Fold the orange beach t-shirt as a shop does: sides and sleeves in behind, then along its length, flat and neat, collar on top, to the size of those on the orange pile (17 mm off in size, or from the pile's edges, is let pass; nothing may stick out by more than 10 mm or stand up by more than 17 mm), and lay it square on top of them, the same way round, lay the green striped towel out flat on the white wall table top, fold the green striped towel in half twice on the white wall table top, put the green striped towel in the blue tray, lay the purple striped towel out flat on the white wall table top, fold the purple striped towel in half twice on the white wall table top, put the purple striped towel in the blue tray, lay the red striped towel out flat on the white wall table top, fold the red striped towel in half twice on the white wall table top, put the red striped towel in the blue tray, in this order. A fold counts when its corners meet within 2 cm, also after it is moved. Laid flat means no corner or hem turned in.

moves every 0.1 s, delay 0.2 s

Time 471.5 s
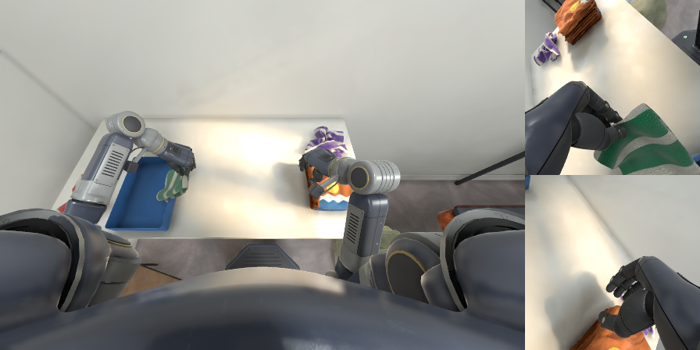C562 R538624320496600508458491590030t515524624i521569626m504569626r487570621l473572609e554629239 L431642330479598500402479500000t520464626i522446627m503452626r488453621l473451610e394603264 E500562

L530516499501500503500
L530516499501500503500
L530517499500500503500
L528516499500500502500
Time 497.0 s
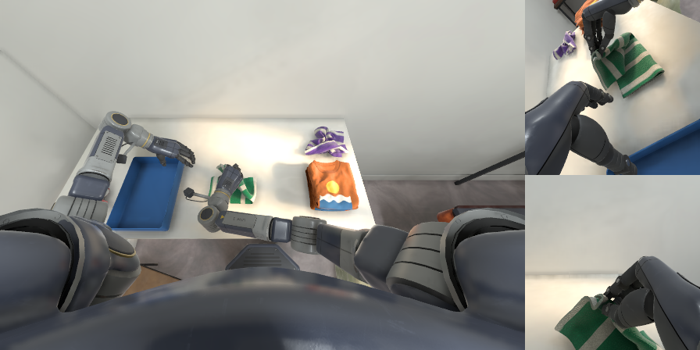C562 R466656343487567573555444561001t514536625i522552626m501552626r488548622l472549609e533622272 L413655348500600500400500500096t515512623i521399626m504394625r488393621l472396602e396599276 E500562

hold
hold
hold
R499500499
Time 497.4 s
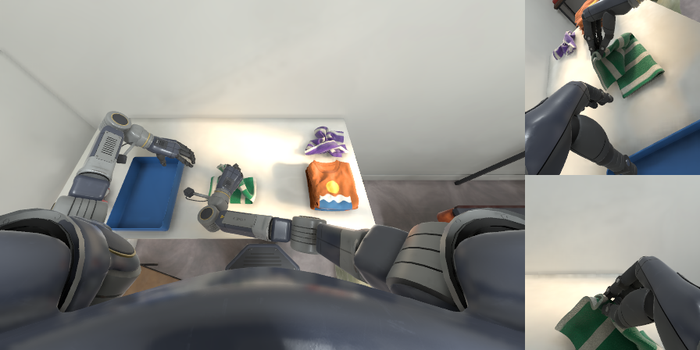C562 R467656343487567573555444562001t514536625i522552626m501552626r488548622l472549609e533622272 L413655348500600500400500500096t515512623i521399626m504394625r488393621l472396602e396599276 E500562

R497502498501500499500
R495503498501500497500
R494504497501499496500
R492506497501499496500
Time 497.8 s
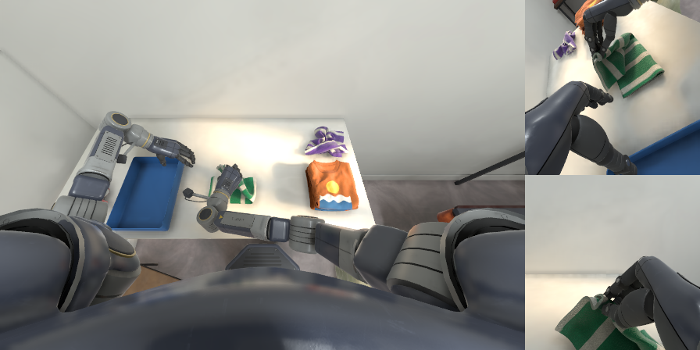C562 R466657343488567573555443561001t514536625i522552626m501552626r488548622l472549609e532622272 L413655348500600500400500500096t515512623i521399626m504394625r488393621l472396602e396599276 E500562

R492507497501499496500
R492506496502500495500
R493507495502499495500
R493507495501499495500
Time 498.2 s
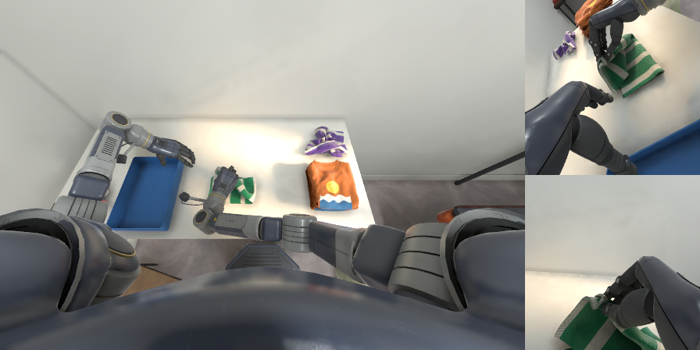C562 R462660342492567574550438561001t514536625i522552626m501552626r488548622l472549609e526620273 L413655348500600500400500500096t515512623i521399626m504394625r488393621l472396602e396599276 E500562

R495506496501499495500
R497504496501500496500
R498503497500500498500
R500501498500500499500
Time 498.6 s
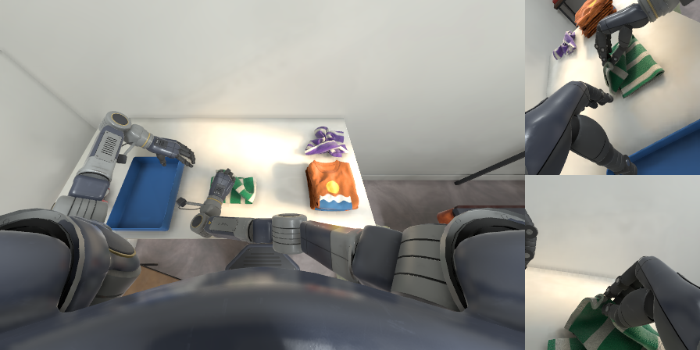C562 R459663340496565576544433560001t514536625i522552626m501552626r488548622l472549609e520616272 L413655348500600500400500500096t515512623i521399626m504394625r488393621l472396602e396599276 E500562

hold
hold
R501498499 L501499499499498500500t500497501i500501500m500504500r500505500l500502501
R502497499500499501500 L501499498497496499500t500489501i500509500m500512500r500513500l500508504
R503496499500499502500 L502498498495493499500t500489501m500512500r500513500
